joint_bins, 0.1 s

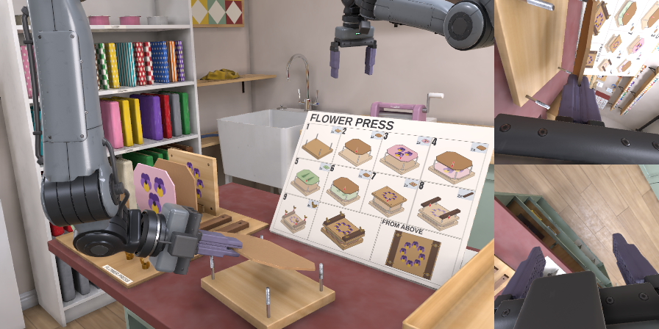R joints 43 -6 -12 68 0 -102 14, 662 -126 1200, 16 -3 -99, -2 -100 3, 94. L joints 27 69 -123 77 39 57 -47, 147 355 972, 15 -92 -37, 14 -35 93, 3. Torso joints 770. Base. Camera -509 491 1286, 94 -24 -26, -26 -96 -4

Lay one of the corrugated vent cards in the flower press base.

128 128 128 128 128 128 128 255 123 123 132 122 130 127 130 0 128 128 128 128
